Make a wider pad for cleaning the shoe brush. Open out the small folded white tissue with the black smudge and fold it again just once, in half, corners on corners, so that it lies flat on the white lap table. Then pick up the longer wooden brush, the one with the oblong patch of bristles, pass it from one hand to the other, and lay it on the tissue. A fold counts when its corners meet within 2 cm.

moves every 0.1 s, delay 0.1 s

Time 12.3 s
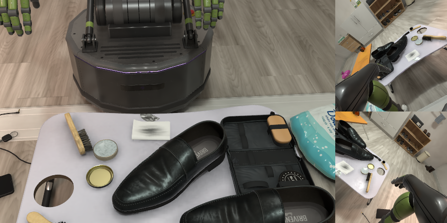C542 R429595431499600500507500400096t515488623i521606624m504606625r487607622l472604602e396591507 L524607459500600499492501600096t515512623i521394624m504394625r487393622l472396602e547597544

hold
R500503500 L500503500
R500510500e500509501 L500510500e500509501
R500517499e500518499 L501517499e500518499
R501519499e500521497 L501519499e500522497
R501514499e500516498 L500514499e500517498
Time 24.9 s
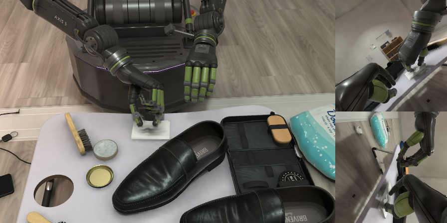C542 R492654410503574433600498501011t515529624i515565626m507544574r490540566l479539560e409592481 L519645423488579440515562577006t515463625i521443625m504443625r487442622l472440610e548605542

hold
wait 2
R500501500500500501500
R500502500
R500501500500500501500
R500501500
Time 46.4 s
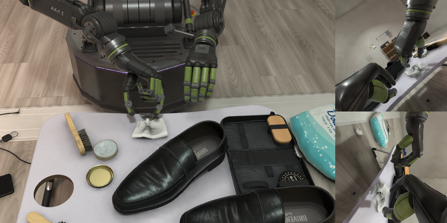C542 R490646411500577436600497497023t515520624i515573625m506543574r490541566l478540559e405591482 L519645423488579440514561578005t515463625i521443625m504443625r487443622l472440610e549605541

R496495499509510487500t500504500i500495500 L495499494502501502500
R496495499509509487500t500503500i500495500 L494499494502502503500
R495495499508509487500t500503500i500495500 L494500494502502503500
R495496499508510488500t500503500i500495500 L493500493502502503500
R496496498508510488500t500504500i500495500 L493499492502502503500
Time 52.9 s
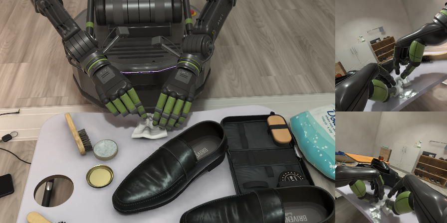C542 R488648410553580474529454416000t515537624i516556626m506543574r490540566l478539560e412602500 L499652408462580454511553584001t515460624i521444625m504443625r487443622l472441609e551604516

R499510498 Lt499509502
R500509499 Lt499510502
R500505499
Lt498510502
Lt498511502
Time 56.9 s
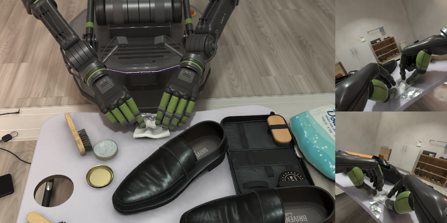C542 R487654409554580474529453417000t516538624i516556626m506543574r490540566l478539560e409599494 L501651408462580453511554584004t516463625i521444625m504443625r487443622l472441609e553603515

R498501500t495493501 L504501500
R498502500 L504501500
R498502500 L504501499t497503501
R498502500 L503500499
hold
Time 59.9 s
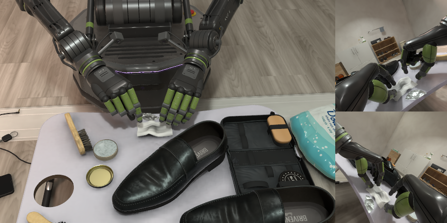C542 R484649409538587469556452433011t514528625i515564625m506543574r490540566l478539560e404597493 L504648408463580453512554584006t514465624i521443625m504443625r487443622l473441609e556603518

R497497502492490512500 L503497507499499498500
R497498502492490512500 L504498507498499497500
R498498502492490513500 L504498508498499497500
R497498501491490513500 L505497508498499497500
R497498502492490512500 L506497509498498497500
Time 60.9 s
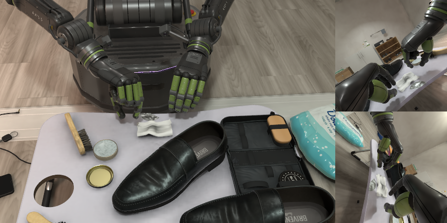C542 R481648410511586451592472472011t515528625i515564625m506543574r490540566l478539560e398591485 L510645416475581448514557581006t515464625i521443625m504443625r487443622l473441609e554605530

R503501502492490513500 L504498506499499497500
R503502501492491513500 L503498505499499497500
R504502501492491512500 L503499505499499498500
R504502502492490512500 L503498505499499499500
R505502501492491512500 L503498504499499499500
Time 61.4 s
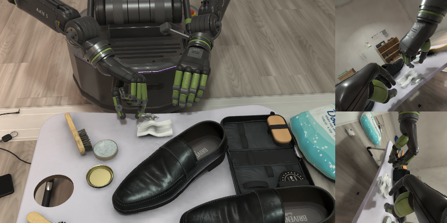C542 R482648410501579439599492492011t515528625i515564625m506543574r490540566l478539560e399589481 L512645420479581445515558580006t515464625i521443625m504443625r487443622l473441609e552605535

R503501501495495507500 L502499503500500499500
R501500500498498502500
hold
L499500499
hold
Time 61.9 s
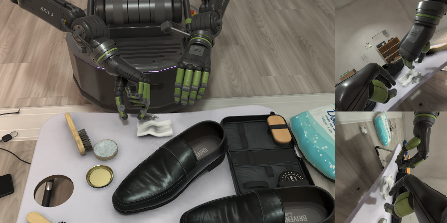C542 R483649410499574433600503501011t515528625i515564625m506543574r490540566l478539560e400588480 L513644421480581445515558580006t515464625i521443625m504443625r487443622l473441609e553605536

R501500500
R505501499501500498500
R508503498501500496500
R507507498500500497500
R504510499500500498500
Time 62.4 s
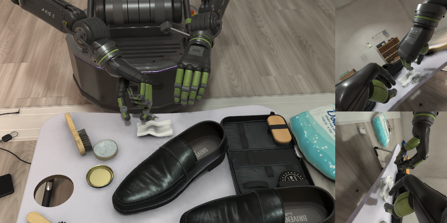C542 R485650410501575434600500501011t515528625i515564625m506543574r490540566l478539560e402588479 L513644421480581445515558580006t515464625i521443625m504443625r487443622l473441609e552605536

R502510500
R501508500
R500505500
hold
hold
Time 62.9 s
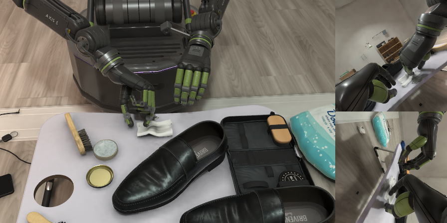C542 R486655410502575434600498501011t515528625i515564625m506543574r490540566l478539560e404590479 L513645421480581445515558580006t515464625i521443625m504443625r487443622l473441609e552605536

hold
R500500500
hold
hold
R500501500
Rt501501499
hold
R500500500
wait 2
R500500499500494500500
R500500499500488501500
R498500497499486501500t502501501
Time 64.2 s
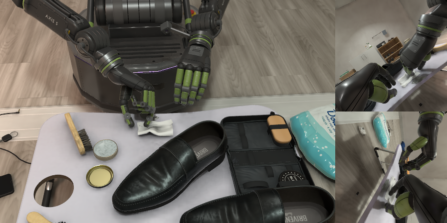C542 R487655410505575434600498505010t514529624i515565625m506543574r490540566l478539560e404588477 L513644421480581445515558580006t515464625i521443625m504443625r487443622l473441609e552605536

R498500497500486501500t501499501i500499500
R498500497500487501500t501504499i501494498m500500499
R498500496500488501500t501510497i501489497m500500497r500500497l501500498
R498499498500492501500t501515496i502485496
R499499499t501514496i502487496m500500497r500500497l501501497
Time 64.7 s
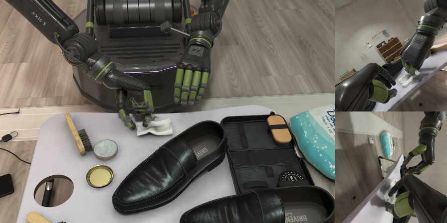C542 R487655409520574436596500530004t515533623i516559624m506543573r490540565l479539559e406567458 L513645421480581445515558580006t515464625i521443625m504443625r487443622l473441609e552605536

R502500502t501506498i501494498m500500497r500500497l501500497
Rt500501500i500499500m500500497l501500497
Rt500499501i500501501m500500497r500500497l500500498
Rm500500497r500500497l500500498
Ri500501501m500500497r499501498l500501499
Rt500499501i500502501
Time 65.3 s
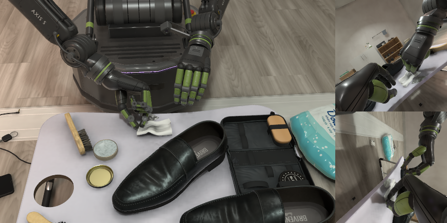C542 R487655409521574436595501532000t516538623i517553623m507544567r491540559l479539554e408564456 L513645421480581445515558580006t515464625i521443625m504443625r487443622l473441609e552605536

Ri500501501m500501500r499501501l500501500
Rm500500501r500501501l500500501 Lt500505501i500493502m500502498r500500499
Rt500501500i500499500m500500502 Lt500519502i499477503m501512485r501510491l501504498
Rt500502500r500500501 Lt500536501i497462501m502516466r503520472l506517486
Lt501539498i496461496m501509458r503517456l507521469
Lt500530496i495475495m501500467r501506458l504513460
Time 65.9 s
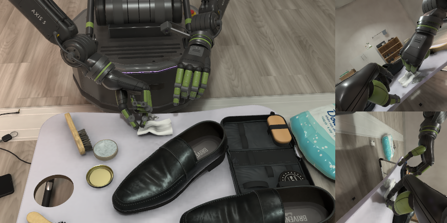C542 R487655409521574436595501532000t515539624i517553624m507544568r490541560l479540554e408564456 L513645421480581445515558580050t515497627i518405627m506459590r490463592l479458593e552605536

Ri500499500 Lr500497477l500503468
Rt500501499 Lt500506498r500499493l499499483
Lr500500498l500500497
Ri500499500 Lr500499497l500500498
R500498500t500501500 Lt500490501i500505501
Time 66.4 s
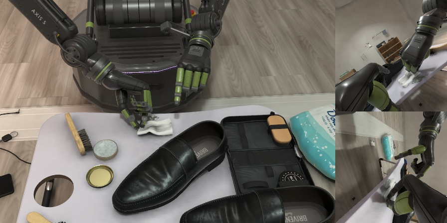C542 R487655409521574436595501532000t515539623i517553624m507544568r490541560l479540555e408564456 L513645421480581445515558580071t515512623i515395624m506456574r490461569l479461562e552605536

R499492500501501499500t500498501i500503501m500500502r500500502l500500502 L500499499
R499488499503503497500t500495501i499507501m500500505r500498503 L499499498500500501500t500491501i500505501
R498491499506507493500t500494501i499508501m500500506r500498504 L499499498t500493500i500501499
R498495499508510490500r500499503l500500502 L499499498500500501500t500493500i500499499
R497497500508510489500 L499499498500500502500t500494500
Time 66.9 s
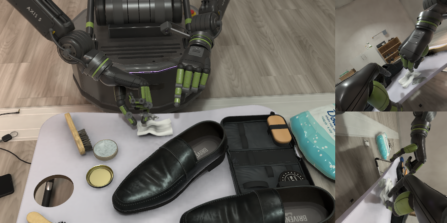C542 R487651409522577441597490523003t515534624i516560626m507544574r490539564l478540557e404564457 L512644420479581445514559580052t515498624i515406627m506456574r490459566l478461560e552605535

R497496499508510488500r500501501l500500502 L499499497t500493500
R496496499509511489500r500501501 L499498496501500502500t500494500i500496498
R496496498509511489500 L498498496t500495500i500493498
R497497500509510489500l501499501 L499498496500500502500t500495500i500491498
R497497499508510489500 L498498496500500502500t500495500
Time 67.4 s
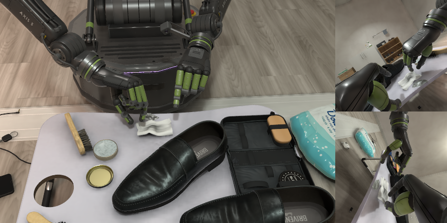C542 R485650409527581448595469502005t515533624i516561626m507544574r490540566l478540559e401567460 L512644418477580445513558580044t515490624i515406627m506456574r490459566l478461560e553605533

R496496499508510489500 L498498495501500502500
R496497499509511489500 L498499495501500503500t500497500
R497496499509511488500e495505506 L498499495501500503500t500497500
R496497500508510489500 L498498495501500503500
R496497500508510489500 L498497494500500503500t500498500
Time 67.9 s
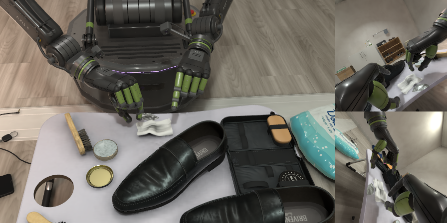C542 R483648408536582456583450475005t515533624i516561626m507544574r490540566l479539560e397571464 L510643415472580447509558581042t515484624i515399625m506456574r490459566l478461560e554605530

R497497500509510489500 L498498494500501503500t500498500
R497497499509510489500 L497499494501501503500
R497497499508511489500 L497500494501500503500t500501500i500501500
R497498499509511489500 L496500494501500503500t501492499i500512503m500500498r500500498l501500498
R497499498509510489500t500501500i500498500 L496500495501500503500t500499500i500503500m500501500r500500499l501500500
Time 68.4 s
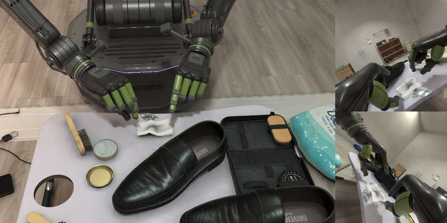C542 R482647408545581462564441451005t515533624i516561626m507544574r490540566l479539560e395576469 L508643412467579448507557582037t515482624i515405627m506456574r490459566l479461560e554604525

R498499498508510489500t500507498i501493498m500500499r500500499l500500499 L497501496501500504500t500499500m500500501
R499500499508511489500t500501500i500498500m499500500r500500501l501500500 L496501496500500504500t499501501m500500501r500500501l500500501
R499500498509511489500t500507498i501494498m500500499r500500499l500500499 L496502496500500503500
R499501497509510489500t500498500i500502500m500500501r500500501l500500501 L496502497501500502500t500499500
R500502497508510489500t500505498i500495498m500500499r500500499l500500499e505506504 L496502498501500502500t500497500
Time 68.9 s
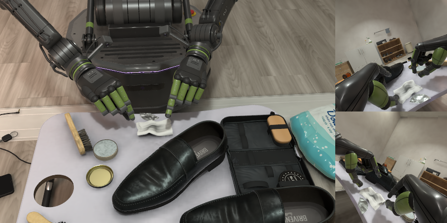C542 R481647407553577465542440432000t515538623i517555624m506544574r490540566l479539559e395580473 L506644410463577448504557582033t515480625i515407627m506456574r490460566l479461560e553604523

R501502498508511489500t501509497i501490497m500500497r500500497l500500498 L496502498500500503500i499491498
R501502498509511489500t501514496i502486495l501500497 L497502498
R500502497509510489500t501509497i502491496m500500497r500500497 L498502498501500502500t500497500
R500502496508510489500t499495502i499505502m500500503r500500503l500500502 L497501498i500496499
R501502497507509491500t500497501i500502501m500500502r500501502l500500502 L498501499500500501500t500497500
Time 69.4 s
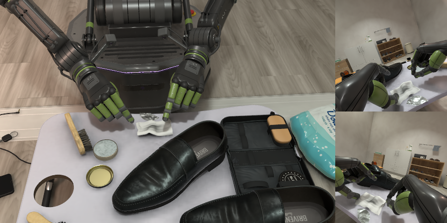C542 R482648406562571466515446417000t515541622i517552623m506544570r490540563l479539557e397584476 L504645409460576449501556583033t515476625i515400626m506456574r490460566l479461560e552604521

R501501499504505495500t500496501i499505501m500500503r500500503l500500503 Lt500498500
Rt501504499i501497499m500499500r500501500l501500500 Lt500498500
Rt500500501i500501500m500500501r500500501l500500501 Lt500498500
Rt500505499i500495499m500500499r500500499l500500499
Rt501510496i501490496m500500497r500500497l500500497 Lt500498500
Rt499498501i499503501m500500501r500500501l500500501
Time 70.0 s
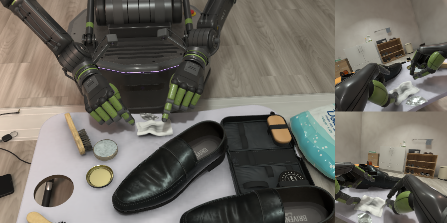C542 R482649405564568465506450414000t515540624i517554624m506544573r490540566l479539559e399586477 L504646409459576449501556583031t515473625i515398625m506456574r490460566l479461560e552604521

Lt500498500
Rl500500502
Lt500498500
Rt500499500 Lt500498500
hold
Lt500498500
hold
